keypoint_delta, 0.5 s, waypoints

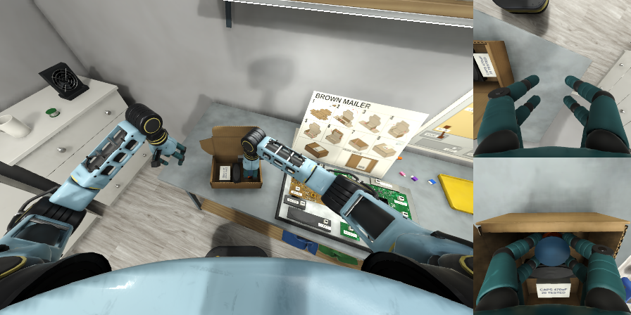R 58 634 345, 0 100 0, 0 0 -100, 28, tips 19 -22 131, 19 22 130, -19 23 130, -19 -22 130. L -246 514 337, 0 100 9, -100 0 0, 37, tips 18 27 131, 19 -27 131, -19 -27 131, -19 27 131. Base. Head 0 56. Camera 668, 0 83 55, 100 0 0

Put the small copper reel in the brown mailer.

R501511499499499487499500517t499521492i502466483m502466482r502532484 L500500500t500501499i500499500m500500500r500500500 B500500500 E499500
